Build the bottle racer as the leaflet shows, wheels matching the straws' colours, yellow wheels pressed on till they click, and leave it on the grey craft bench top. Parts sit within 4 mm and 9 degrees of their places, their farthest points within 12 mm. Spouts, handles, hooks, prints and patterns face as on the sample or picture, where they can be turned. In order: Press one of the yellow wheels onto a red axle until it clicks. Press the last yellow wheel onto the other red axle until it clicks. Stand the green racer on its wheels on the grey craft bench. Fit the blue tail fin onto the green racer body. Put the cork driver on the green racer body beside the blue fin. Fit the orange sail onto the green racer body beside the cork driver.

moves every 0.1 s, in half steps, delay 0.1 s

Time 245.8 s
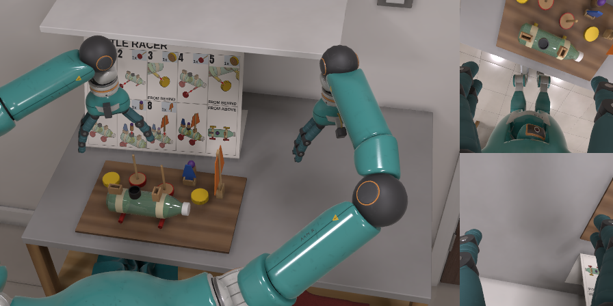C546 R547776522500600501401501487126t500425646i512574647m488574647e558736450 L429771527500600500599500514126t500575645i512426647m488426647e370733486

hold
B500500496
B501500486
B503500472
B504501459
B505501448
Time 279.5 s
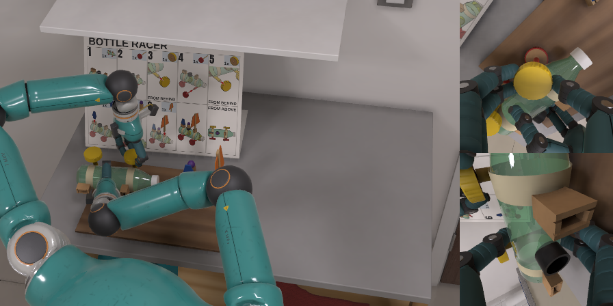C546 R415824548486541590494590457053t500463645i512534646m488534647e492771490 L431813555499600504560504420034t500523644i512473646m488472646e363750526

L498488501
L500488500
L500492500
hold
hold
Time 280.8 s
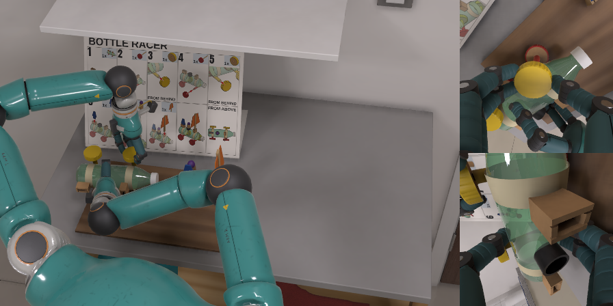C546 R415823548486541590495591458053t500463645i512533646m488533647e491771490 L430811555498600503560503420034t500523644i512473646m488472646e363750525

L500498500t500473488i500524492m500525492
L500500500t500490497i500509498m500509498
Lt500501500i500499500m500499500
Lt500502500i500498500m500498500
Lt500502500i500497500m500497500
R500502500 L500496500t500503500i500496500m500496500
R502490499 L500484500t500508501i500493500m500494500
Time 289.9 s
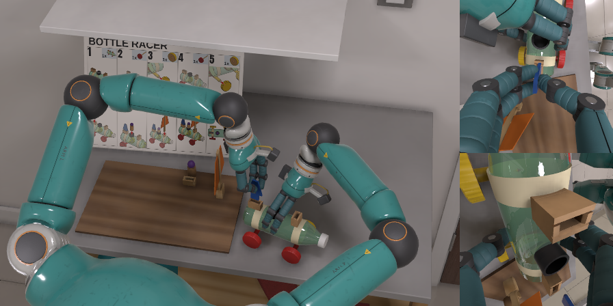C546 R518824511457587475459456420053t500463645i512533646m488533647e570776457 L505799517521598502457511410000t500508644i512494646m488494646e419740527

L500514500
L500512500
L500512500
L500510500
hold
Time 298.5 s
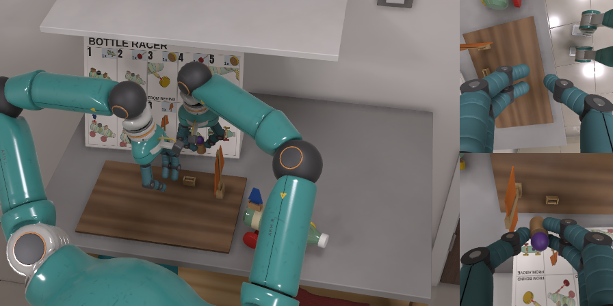C546 R477791542498598519400497505014t500485645i512515646m488516647e524742478 L457779504521598502458511410016t500517645i512484646m488484646e376739525

R577480405496442500500i500497499
R587480415496438502500t500504498i500498499m500495498
R598480428499436503500t500502499i500499500m500497499
R604482440501438502500i500499500
R602490450501440502500t500503499m500496499e573528431
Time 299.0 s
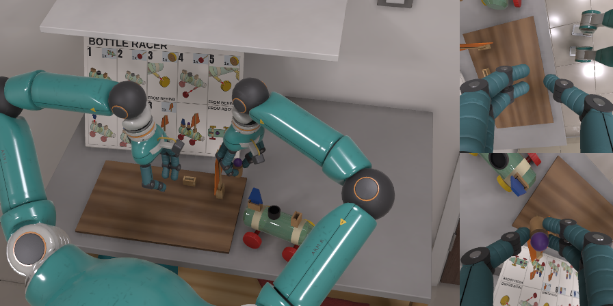C546 R503785518487598515416497446014t500485645i512515646m488516647e559745455 L457779504521598502458511410016t500517645i512484646m488484646e376739525

R584514462501450502500t500504498i500498499e556528442
R559542474501464502500
R532568488501480502500
R512582496t500505498i500497499m500494498
R502570499t500508497i500495498m500492497
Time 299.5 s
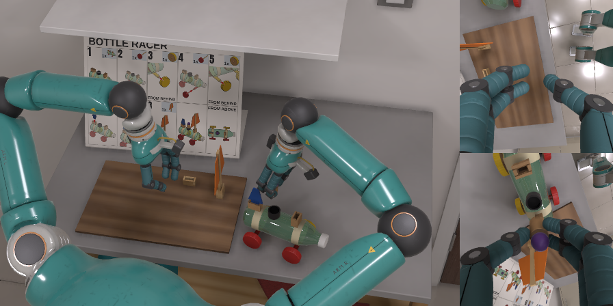C546 R517797511482598512435497424014t500485644i512515646m488516647e571754445 L457779504521598502458511410016t500517645i512484646m488484646e376739525

R500544500t500509497
R500520500m500492497
hold
hold
R498500501t500508497
R498500501497500499500
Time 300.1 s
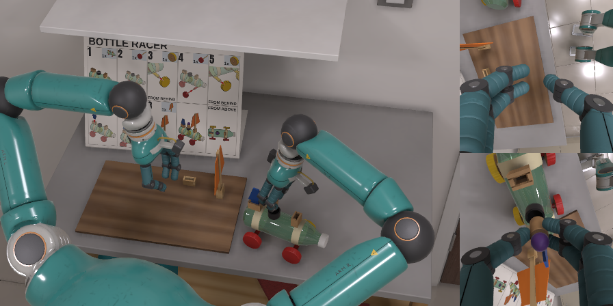C546 R517803511482598512435497424013t500486645i512515646m488516646e572756445 L457779504521598502458511410016t500517645i512484646m488484646e376739525

R500504504489500492500t500507497i500496499m500493497
R501506506484500486500
R501508506487500488500m500493498
R500506504493500495500
R501508502
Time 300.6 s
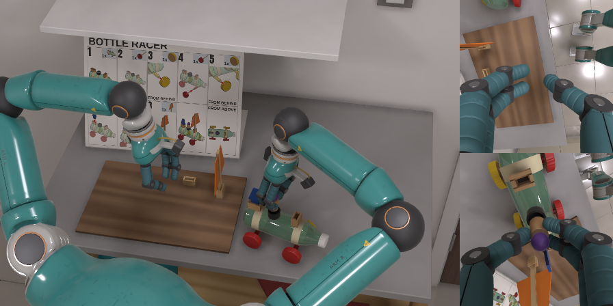C546 R517805512489599503434495425013t500486644i512515646m488516646e568756451 L457779504521598502458511410016t500517645i512484646m488484646e376739525

R500512500
R499514498
R500516500
R500514500
R500512500
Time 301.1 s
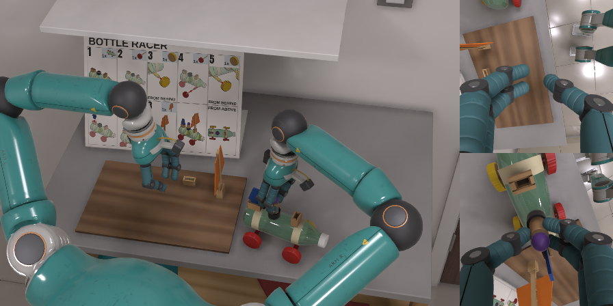C546 R517808512490599502434494425013t500486644i512515646m488516647e568757452 L457779504521598502458511410016t500517645i512484646m488484646e376739525

hold
hold
Rt500504498i500497499m500495498
R500500500t500502500i500499500m500498500
Rt500499500i500501500m500501500
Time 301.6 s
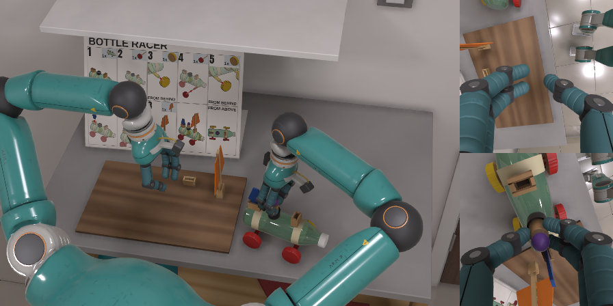C546 R517809512489599502434494425013t500485644i512515646m488516647e568757452 L457779504521598502458511410016t500517645i512484646m488484646e376739525

R500500500t500498500i500502500m500502500
Rt500497500i500504500m500504500
R500498500t500496500i500505500m500504500
R500486500t500490500i500510500m500509500
R500468500i500508501m500507500
R497448504t500493501e488470499
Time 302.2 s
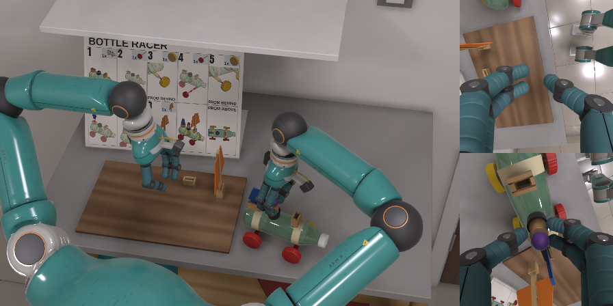C546 R517808512489599502434494425024t500480645i512521646m488522647e568757452 L457779504521598502458511410016t500517645i512484646m488484646e376739525

R493436508500506500500i500502500e482466505
R475440526497524499500
R456454545495542498500t500499500
R433474568495560498500
R421494578495574498500
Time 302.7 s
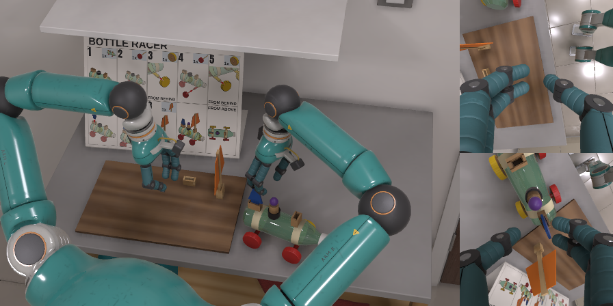C546 R512793518490599502423493437036t500473646i512526646m488526647e560749457 L457779504521598502458511410016t500517645i512484646m488484646e376739525

R417502583495578498500
R420504581496576500500
R430504569496566500500
R445504555497552499500
R464502539500536500500
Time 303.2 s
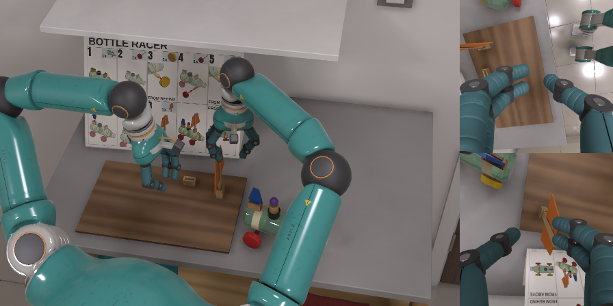C546 R489793540492600501400492505037t500472645i512526646m488527647e531747478 L457779504521598502458511410016t500517645i512484646m488484646e376739525

R479502524500522500500
R489500510
hold
R500500500501500502500
hold
